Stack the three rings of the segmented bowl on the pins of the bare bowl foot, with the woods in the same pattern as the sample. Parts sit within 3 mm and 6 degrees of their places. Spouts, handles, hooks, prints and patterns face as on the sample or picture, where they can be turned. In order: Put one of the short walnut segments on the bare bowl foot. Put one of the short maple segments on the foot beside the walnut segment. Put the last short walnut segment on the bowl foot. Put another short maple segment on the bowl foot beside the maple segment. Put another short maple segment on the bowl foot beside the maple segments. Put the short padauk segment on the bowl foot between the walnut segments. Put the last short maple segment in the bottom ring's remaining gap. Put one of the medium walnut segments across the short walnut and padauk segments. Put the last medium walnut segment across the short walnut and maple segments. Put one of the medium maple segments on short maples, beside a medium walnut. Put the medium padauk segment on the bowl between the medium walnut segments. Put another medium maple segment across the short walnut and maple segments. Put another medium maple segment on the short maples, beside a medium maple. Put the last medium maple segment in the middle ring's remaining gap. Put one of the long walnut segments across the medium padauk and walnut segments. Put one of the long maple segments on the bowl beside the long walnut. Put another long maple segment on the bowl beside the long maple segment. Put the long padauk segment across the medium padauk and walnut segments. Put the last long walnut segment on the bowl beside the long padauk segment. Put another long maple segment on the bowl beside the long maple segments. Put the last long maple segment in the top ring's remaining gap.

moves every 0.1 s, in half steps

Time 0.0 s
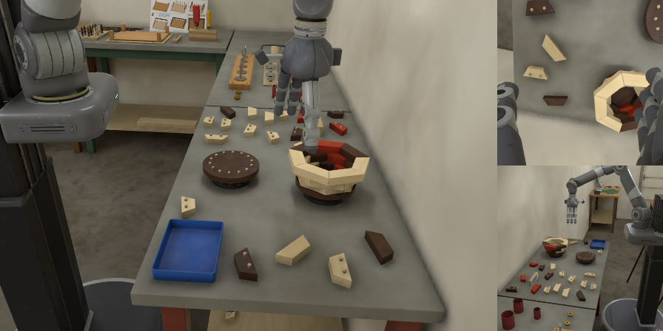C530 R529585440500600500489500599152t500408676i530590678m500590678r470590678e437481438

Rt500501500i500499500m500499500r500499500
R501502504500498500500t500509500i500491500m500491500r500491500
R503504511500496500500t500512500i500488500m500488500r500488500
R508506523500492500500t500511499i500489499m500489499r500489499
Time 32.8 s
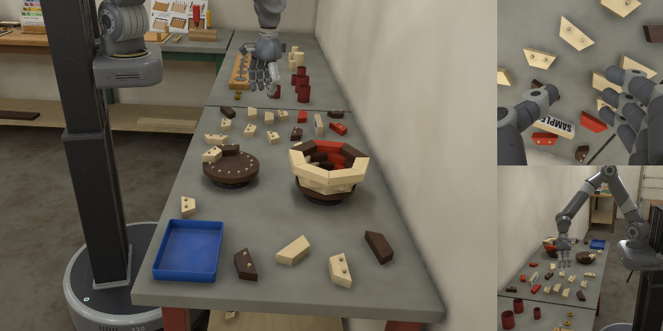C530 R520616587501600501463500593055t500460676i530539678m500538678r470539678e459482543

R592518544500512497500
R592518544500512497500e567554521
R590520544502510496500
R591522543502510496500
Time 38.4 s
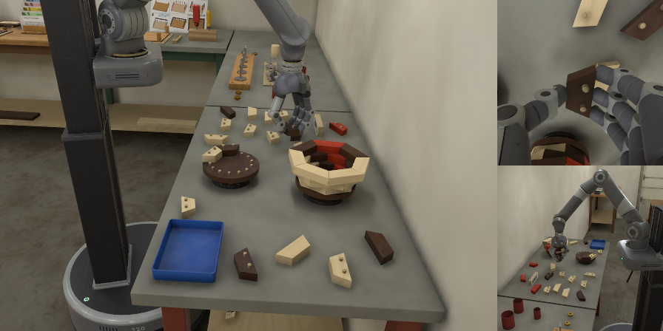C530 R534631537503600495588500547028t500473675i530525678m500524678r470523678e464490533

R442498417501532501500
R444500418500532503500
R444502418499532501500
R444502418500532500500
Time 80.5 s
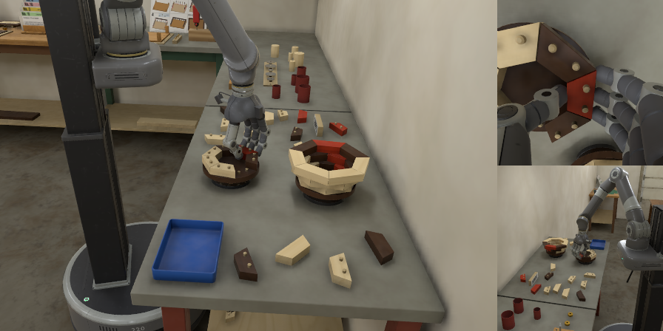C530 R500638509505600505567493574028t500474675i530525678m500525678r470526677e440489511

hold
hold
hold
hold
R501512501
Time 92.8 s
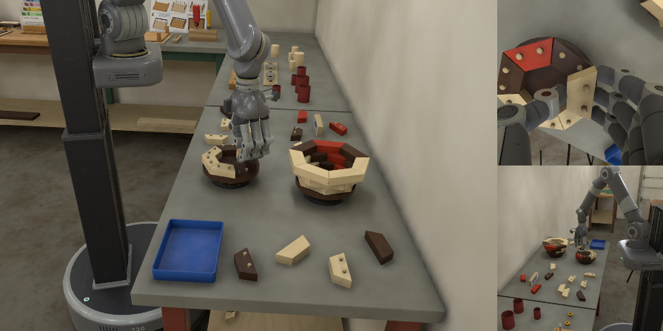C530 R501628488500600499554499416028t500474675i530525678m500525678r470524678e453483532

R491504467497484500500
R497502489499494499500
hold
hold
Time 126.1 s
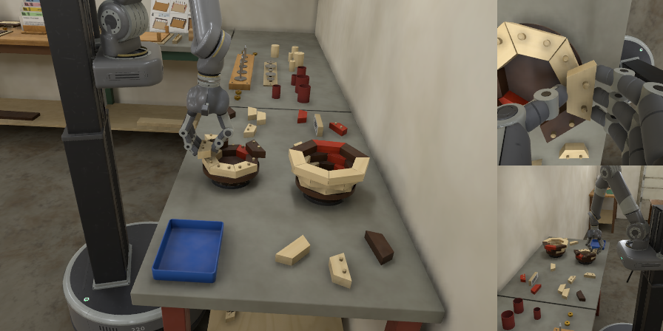C530 R473630499493600499400494505028t500473675i530524678m500524678r470525678e453477547

R500512500
R500514500t500525491i500484495r500484495
R500518500
R500514497
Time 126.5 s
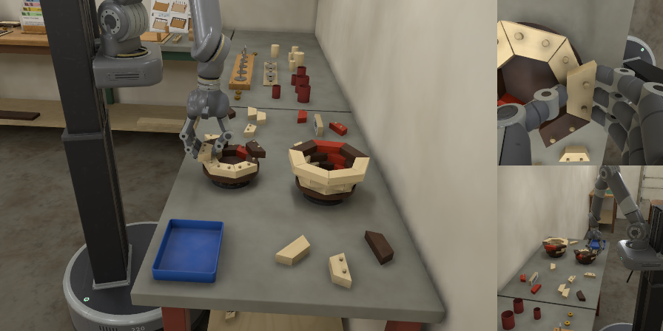C530 R473632500494600499400494505027t500474675i530525678m500525678r470525678e455478545

R499512499
hold
R499506499t500526489i500485495m500485495r500485495
R499502499
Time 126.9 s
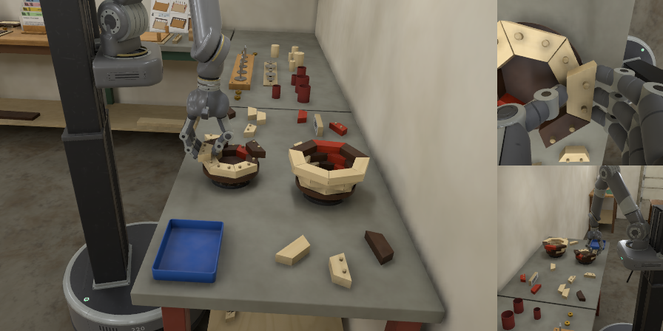C530 R473632500494600499400494505028t500474675i530525678m500525678r470525678e454478545

R499502499
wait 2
R499500499t500514496i500492498m500492498r500492498
Rt500499500i500499500m500499500r500499500
R499498499t500499500i500501500m500501500r500501500
R500496500t500498500i500503500m500503500r500503500
R503488500t500497500i500504500m500504500r500504500
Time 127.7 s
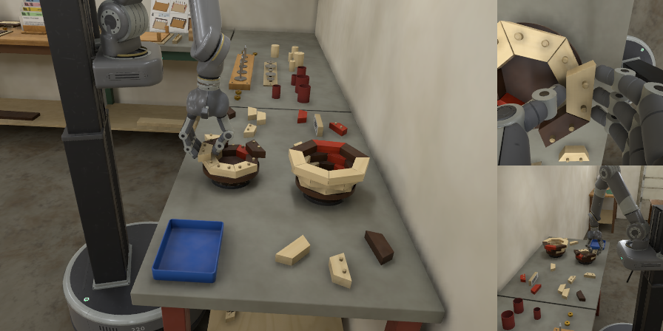C530 R473631499494600499400494505032t500471676i530526678m500526678r470526678e454478546

R507478504t500494500i500508500m500508500r500507500
R522468517501498501500t500494500i500506500m500506500
R540464531500496500500
R558472544500494500500
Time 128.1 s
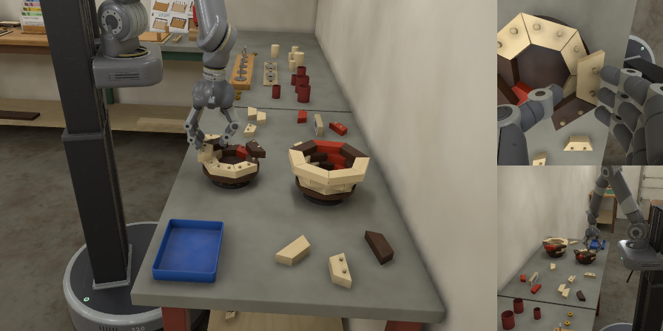C530 R478625503494600499400494503044t500465676i530533678m500533679r470533678e452475552

R574484557500492500500e508498531
R582496560500490500500
R582504560501490499500
R582508563501490499500
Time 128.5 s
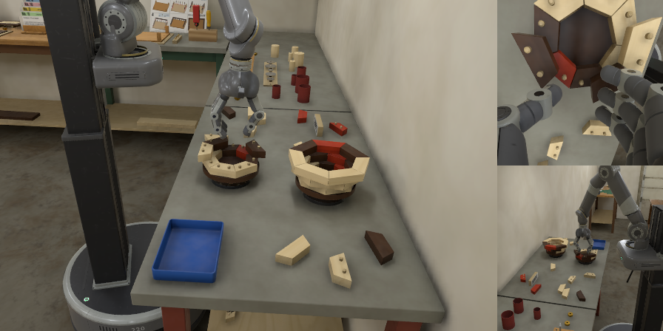C530 R495623516494600499400494496046t500464676i530533678m500533679r470533678e456476559

R582508563500490497500
R582508563500490497500
R582510563502490496500
R582510560502490496500
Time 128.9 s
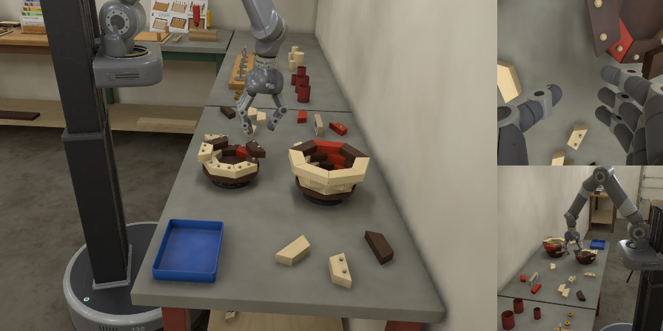C530 R514625530495600498401495489046t500464676i530533678m500533679r470533678e463481566

R582510560501492499500
R584510561501492499500e535530522
R582510563500490497500e532530519
R581510561500490497500
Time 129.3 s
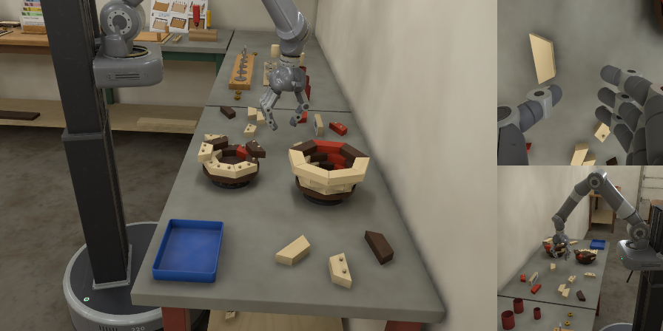C530 R532627544496600498402496482046t500464676i530533678m500533679r470533678e471488571

R581510561500490497500
R584512561503490497500
R582514560503490497500
R581514558500490497500
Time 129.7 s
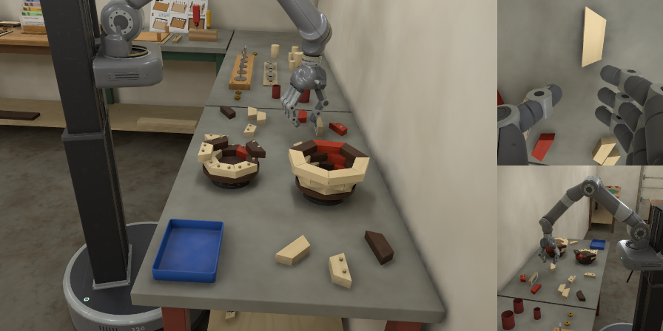C530 R551630558497600499403497474046t500464676i530533678m500533679r470533678e480497577

R581514561500490497500
R582516563502492496500
R582516560502492496500
R581518558500490497500
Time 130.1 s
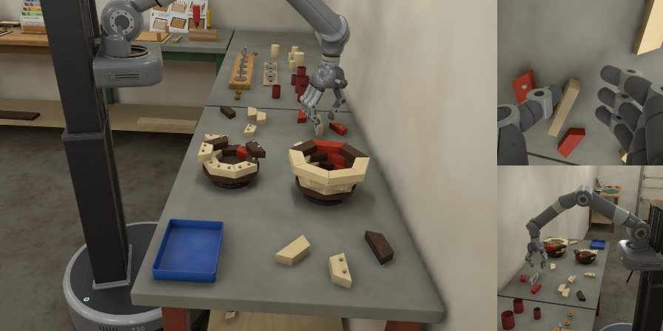C530 R569634571498600499405498468046t500464676i530533678m500533679r470533678e488511583

R579518560500490497500
R575518555503492497500
R565516548503492497500
R546512531
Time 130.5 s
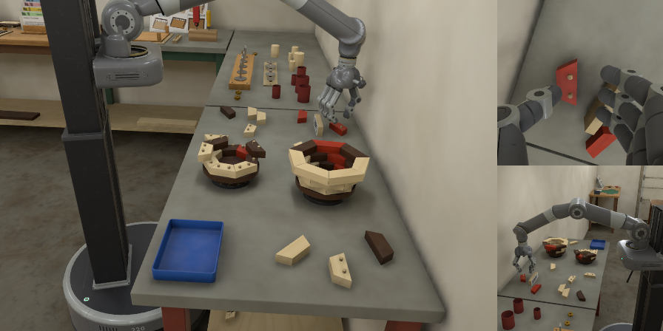C530 R586637584499600500408499461046t500464676i530533678m500533679r470533678e496529586

R526508519500498497500
R513502507500498497500
hold
hold
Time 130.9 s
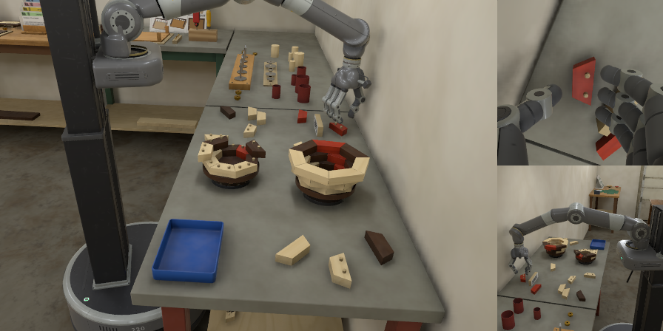C530 R589638587500600500408500460046t500464676i530533678m500533679r470533678e497534586

hold
R499512499
R497526497
R497536497
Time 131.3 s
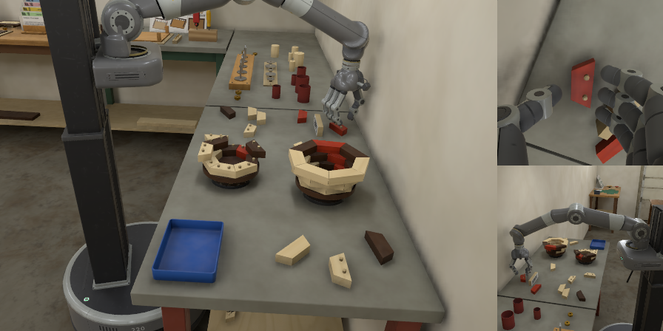C530 R589641586500600500408500460046t500464676i530533678m500533679r470533678e498535586

R500536500
R500532500
R500526500
R500512500
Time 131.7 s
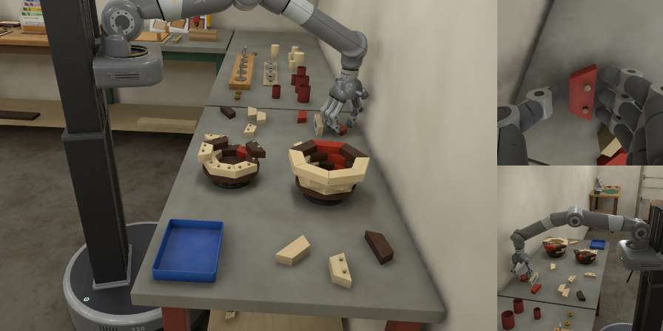C530 R589648586500600500408500460046t500464676i530533678m500533679r470533678e499539586

R500504500
hold
hold
R500502500t500504501i500495500m500495500r500495500
R500504500t500505501i500494500m500494500
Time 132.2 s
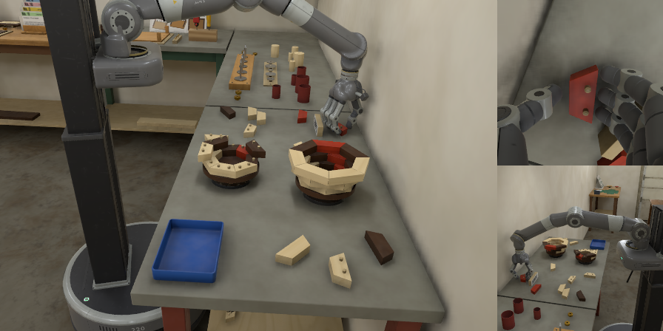C530 R589649586500600500408500460045t500465676i530533678m500533679r470533678e499540586

Rt500505500m500494500r500495500
Rt500506500i500494500m500494500r500495500
Rt500506500i500494500m500494500r500495500
Rt500506500i500494500m500494500r500495500
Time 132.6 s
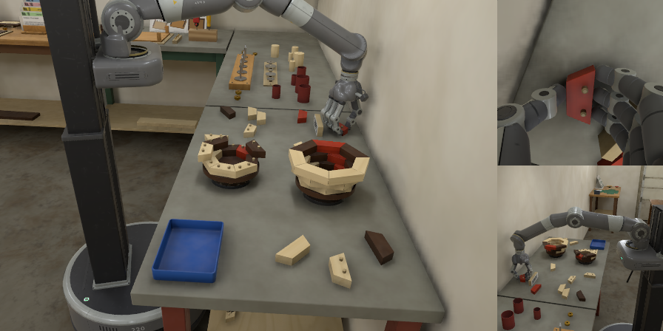C530 R589650586500600500408500460032t500471676i530525678m500526679r470526678e499540586

R500498500t500501500i500499500m500498500r500499500
R500496500t500511496i500495498m500494498r500495498
R499490499t500522491i500490496m500489495r500490496
R497480497500496500500t500529487i500485495m500485494r500485495e496480493
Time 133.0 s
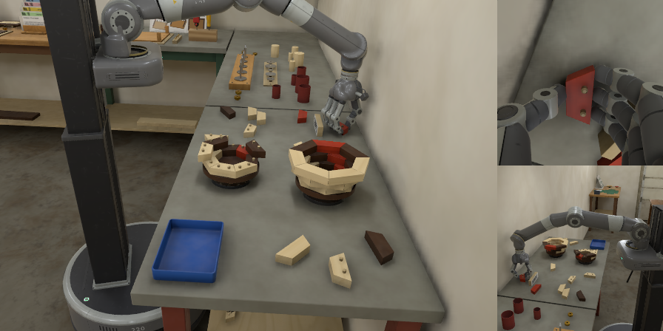C530 R589648586500600500408500460029t500472676i530524678m500524678r470525678e499539586

R487464493500484500500t500528488e490456490
R476450484500472500500i500485495m500484495
R462450472500456500500
R450460462501440501500
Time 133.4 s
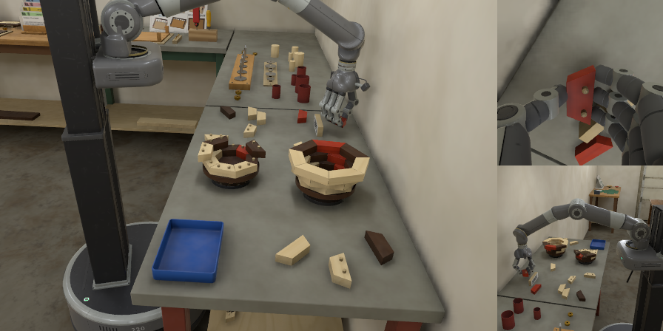C530 R584639583501600500419501441028t500473675i530524678m500524678r470525678e495526583

R443472458500432503500
R440478458499430501500
R440482458500428500500
R440484458501428501500
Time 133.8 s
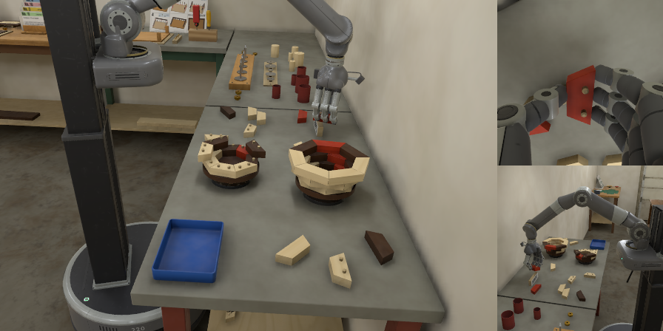C530 R571634573501600500462500408028t500473675i530524678m500524678r470525678e488509575

R442486456500428503500
R443486458499430501500e470456448
R441486459499430501500
R442486456501428501500
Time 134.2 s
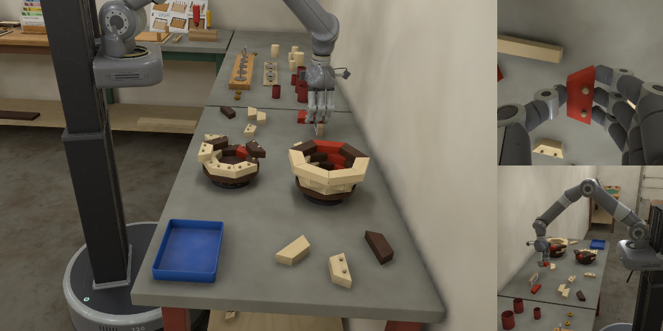C530 R558631564501600500517499401028t500473675i530524678m500524678r470525678e481499564

R442486456501428501500
R442486456499430501500
R441486459499430501500
R441486459500430503500
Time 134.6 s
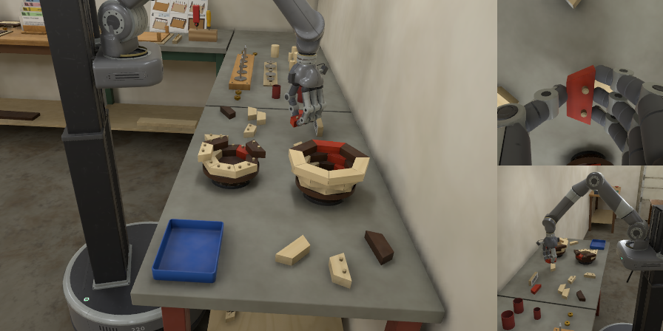C530 R545628554501600500566499425028t500473675i530524678m500524678r470525678e473490554

R442488456501428501500
R442490456501428501500
R442490456499430501500
R441490459499430501500
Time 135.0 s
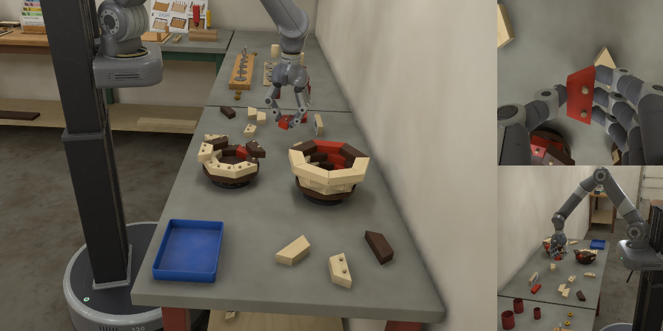C530 R532625544501600500596499471028t500473675i530524678m500524678r470525678e463484545

R441492459501428501500e454482455
R442492456501428501500e454484455
R442492453500430500500e454484464
R443494458499430501500e455486468
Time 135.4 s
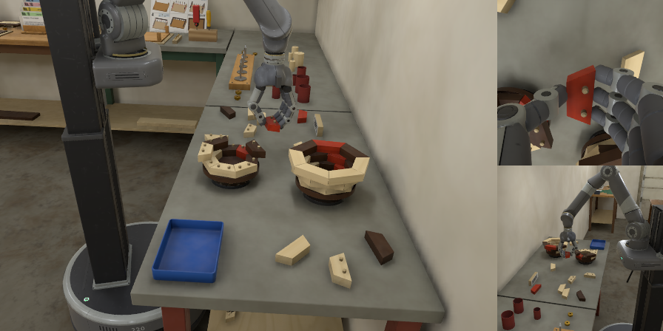C530 R518624534501600500596499527028t500473675i530524678m500524678r470525678e453480536

R441496459499428501500
R440496458501428501500
R440496458501430501500
R443496458499430501500
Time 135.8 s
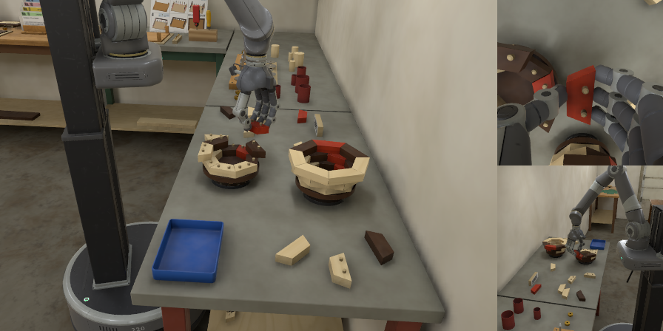C530 R505623525500600501568499573028t500473675i530524678m500524678r470525678e442478530

R449498461499434501500
R454500466500442500500
R467500477500460500500
R482500487499478501500
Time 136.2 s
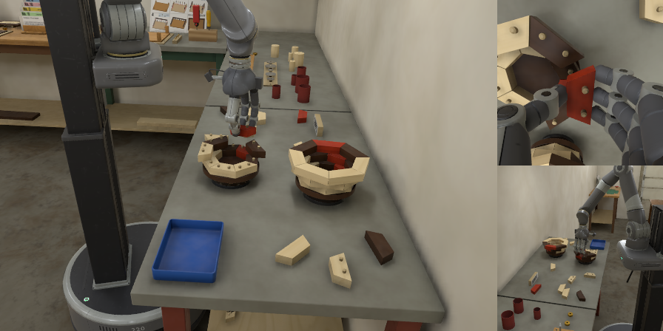C530 R495622518501600500531500595028t500473675i530524678m500524678r470525678e434476526

R493500496499490501500
hold
hold
R500508500504502502500
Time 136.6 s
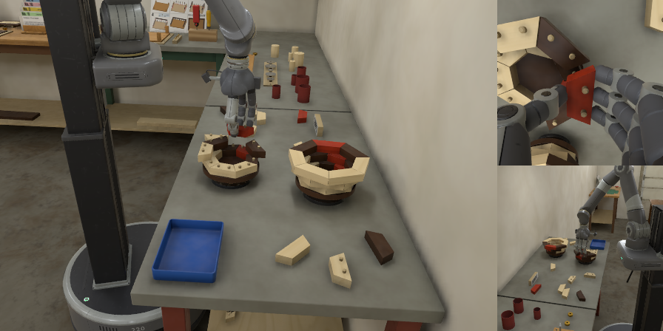C530 R494622517500600500527500596028t500473675i530524678m500524678r470525678e433476526

R500516503506504500500
R501520501
R500520500
R499516496
